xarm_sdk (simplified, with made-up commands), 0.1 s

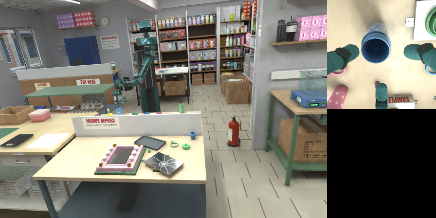R 219 -473 170, 0 0 -100, 92 39 0, 68, tips 0 -42 153, 36 21 152, -37 21 152. Base. Camera 2325 -854 827, -86 37 -35, 42 90 -9
arm.set_servo_cartesian([218.8, -473.3, 170.1, -179.8, 0.0, 113.0])
arm.set_gripper_position(390)
arm.move_thumb(0.0, -42.0, 152.5)
arm.move_index(36.4, 21.0, 152.4)
arm.move_middle(-36.9, 21.3, 152.4)
base.move(0.0, 0.0, 0.0)

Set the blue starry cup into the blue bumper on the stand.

arm.set_servo_cartesian([213.3, -481.8, 159.6, -179.8, 0.0, 105.6])
arm.set_gripper_position(392)
arm.move_thumb(0.0, -41.6, 152.2)
arm.move_middle(-37.4, 21.0, 152.4)
base.move(0.2, 0.0, 0.0)
